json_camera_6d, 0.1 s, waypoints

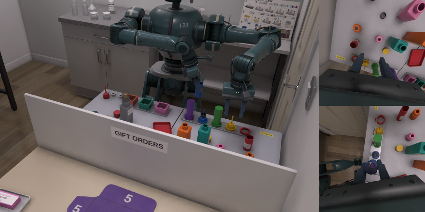R 174 -79 1241, 35 79 51, -4 56 -83, 31. L 286 28 1093, -2 83 55, -97 -14 17, 45. Base. Camera 795, 3 -83 -56
{"right": {"position": [0.174, -0.079, 1.241], "rotation": [0.937, -0.266, -0.229, -0.044, 0.558, -0.829], "gripper": 0.031}, "left": {"position": [0.286, 0.028, 1.093], "rotation": [-0.221, 0.536, -0.815, -0.975, -0.142, 0.171], "gripper": 0.045}, "base": [0.000, 0.000, 0.000]}

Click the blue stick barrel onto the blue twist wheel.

{"right": {"position": [0.203, -0.040, 1.255], "rotation": [0.934, -0.262, -0.241, -0.060, 0.552, -0.832], "gripper": 0.021}, "left": {"position": [0.286, 0.028, 1.092], "rotation": [-0.221, 0.536, -0.814, -0.975, -0.143, 0.171], "gripper": 0.045}, "base": [0.000, 0.000, 0.000]}
